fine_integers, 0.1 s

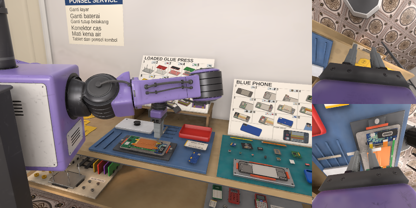R 424 -395 69, 0 0 -100, -95 30 0, 27. L 327 72 141, 0 0 -100, 0 100 0, 40. Camera -515 -399 527, 95 2 -32, 2 -100 1
42430,-39465,6935,18560,-25329,3,2673,32695,7234,14086,-24,31412,-15,4029

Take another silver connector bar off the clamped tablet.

49371,-39602,6918,18624,-25384,17,0,32701,7265,14076,-22,31419,-25,4029
